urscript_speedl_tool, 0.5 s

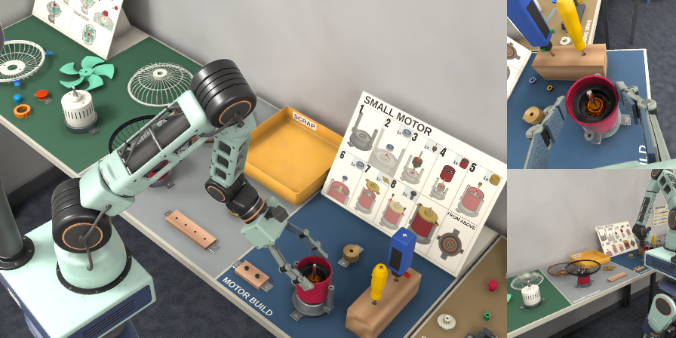R 116 1295 1010, 68 67 -31, -41 -1 -91, 79. Base. Camera 1418, -1 70 72, 100 1 0

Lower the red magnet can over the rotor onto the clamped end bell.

speedl(in_tool([-0.036, -0.001, 0.034, 0.00, 0.00, 0.00]), a=5)
rq_move(127)
set_base([0.000, 0.000, 0.000])
